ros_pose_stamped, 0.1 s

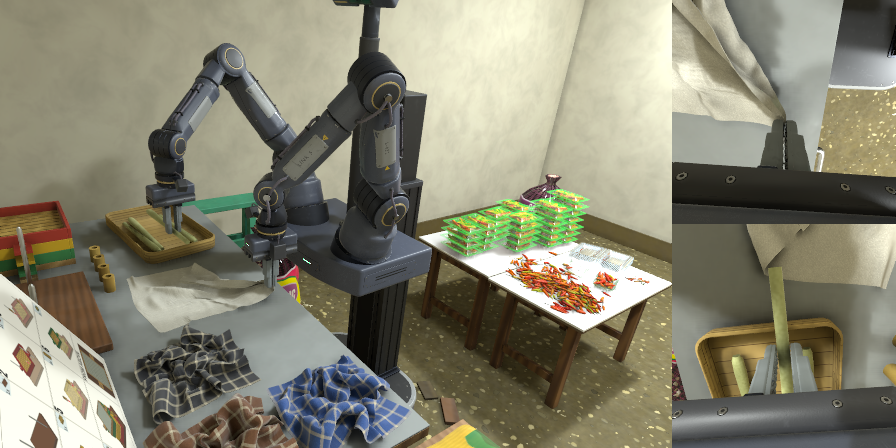R 474 -151 866, 0 0 -100, 100 9 0, 14. L 355 156 828, -1 0 -100, -100 5 1, 2. Base. Camera 836 997 1390, -57 -72 -39, -80 59 7
right_pose: {position: {x: 0.4745, y: -0.1509, z: 0.8659}, orientation: {x: -0.675, y: -0.738, z: -0.001, w: 0.002}}
right_gripper: {position: 0.0138}
left_pose: {position: {x: 0.3550, y: 0.1563, z: 0.8276}, orientation: {x: 0.690, y: -0.723, z: -0.002, w: 0.003}}
left_gripper: {position: 0.0020}
base: {forward: 0.0000, left: 0.0000, turn_left: 0.000}

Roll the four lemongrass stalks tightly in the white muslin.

right_pose: {position: {x: 0.4635, y: -0.1892, z: 0.8683}, orientation: {x: -0.672, y: -0.740, z: 0.003, w: 0.001}}
right_gripper: {position: 0.0095}
left_pose: {position: {x: 0.3551, y: 0.1565, z: 0.8276}, orientation: {x: 0.690, y: -0.723, z: -0.002, w: 0.003}}
left_gripper: {position: 0.0029}
base: {forward: 0.0001, left: 0.0000, turn_left: 0.000}
